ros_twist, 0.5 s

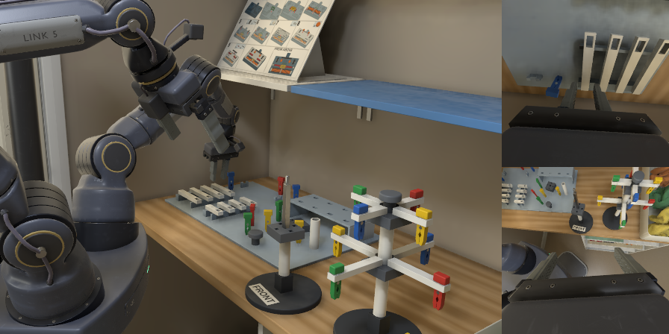R 307 -133 405, 38 41 -83, 73 -68 0, 110. L 281 733 75, -12 17 -98, -80 -60 0, 31. Base. Camera 405 -973 597, -1 96 -28, 100 1 2

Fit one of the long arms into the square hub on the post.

right_twist: {linear: {x: 0.000, y: 0.000, z: 0.000}, angular: {x: 0.00, y: 0.00, z: 0.00}}
right_gripper: {position: 0.110}
left_twist: {linear: {x: -0.001, y: -0.001, z: -0.062}, angular: {x: 0.00, y: 0.00, z: 0.01}}
left_gripper: {position: 0.010}
cmd_vel: {linear: {x: 0.000, y: 0.000}, angular: {z: 0.000}}
